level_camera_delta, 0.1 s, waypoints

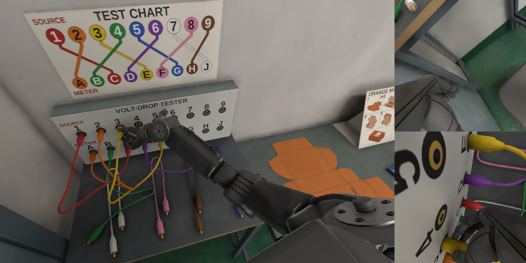R -269 495 459, -94 -10 31, -13 99 -8, 11, tips 7 28 103, 21 50 104, 5 54 105, -9 36 47, -19 35 43. L -232 782 -111, 9 94 -33, 37 -34 -86, 81, tips 13 10 103, 18 -89 104, 3 -90 105, -11 -90 102, -24 -88 86. Base. Head -26 47. Camera 1574, 0 73 68, 100 0 0

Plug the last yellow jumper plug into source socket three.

R500499496501498500489t510532483i497485494m499482491r500500500l500500500 L500500500t500500500 B500500500 E502498
